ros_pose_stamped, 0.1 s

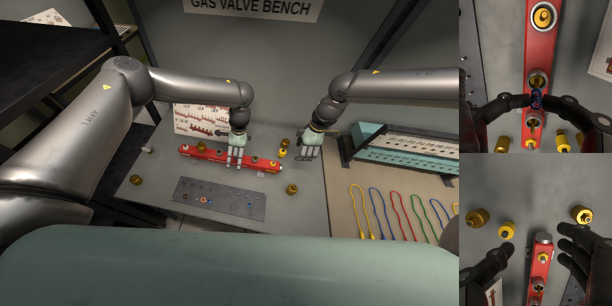R 517 -291 178, -1 1 -100, -100 -2 1, 55, tips 0 -37 144, 23 35 146, 0 36 147, -23 36 147. L 532 -16 135, 0 0 -100, 99 -17 0, 10, tips 0 16 128, 23 -89 140, 0 -12 130, -23 -89 140. Base. Head 2 57. Camera 126 1 746, 54 2 -84, 4 -100 0
right_pose: {position: {x: 0.5170, y: -0.2912, z: 0.1782}, orientation: {x: -0.713, y: 0.701, z: 0.006, w: 0.001}}
right_gripper: {position: 0.0554}
right_thumb: {thumb_x: 0.0000, thumb_y: -0.0367, thumb_z: 0.1443}
right_index: {index_x: 0.0230, index_y: 0.0353, index_z: 0.1464}
right_middle: {middle_x: 0.0000, middle_y: 0.0363, middle_z: 0.1468}
right_ring: {ring_x: -0.0230, ring_y: 0.0363, ring_z: 0.1467}
left_pose: {position: {x: 0.5320, y: -0.0162, z: 0.1351}, orientation: {x: 0.766, y: 0.643, z: 0.000, w: 0.002}}
left_gripper: {position: 0.0101}
left_thumb: {thumb_x: 0.0000, thumb_y: 0.0156, thumb_z: 0.1284}
left_index: {index_x: 0.0230, index_y: -0.0891, index_z: 0.1396}
left_middle: {middle_x: 0.0000, middle_y: -0.0121, middle_z: 0.1305}
left_ring: {ring_x: -0.0230, ring_y: -0.0894, ring_z: 0.1397}
base: {forward: 0.0000, left: 0.0000, turn_left: 0.000}
head: {pan: 0.044, tilt: 0.995}

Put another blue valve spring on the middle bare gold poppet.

right_pose: {position: {x: 0.5171, y: -0.2913, z: 0.1782}, orientation: {x: -0.713, y: 0.701, z: 0.006, w: 0.001}}
right_gripper: {position: 0.0555}
right_thumb: {thumb_x: 0.0000, thumb_y: -0.0376, thumb_z: 0.1443}
right_index: {index_x: 0.0230, index_y: 0.0353, index_z: 0.1460}
right_middle: {middle_x: 0.0000, middle_y: 0.0367, middle_z: 0.1469}
right_ring: {ring_x: -0.0230, ring_y: 0.0362, ring_z: 0.1467}
left_pose: {position: {x: 0.5322, y: -0.0164, z: 0.1242}, orientation: {x: 0.766, y: 0.643, z: 0.001, w: 0.003}}
left_gripper: {position: 0.0000}
left_thumb: {thumb_x: 0.0000, thumb_y: 0.0135, thumb_z: 0.1270}
left_index: {index_x: 0.0230, index_y: -0.0887, index_z: 0.1399}
left_middle: {middle_x: 0.0000, middle_y: -0.0086, middle_z: 0.1288}
left_ring: {ring_x: -0.0230, ring_y: -0.0939, ring_z: 0.1359}
base: {forward: 0.0000, left: 0.0001, turn_left: 0.000}
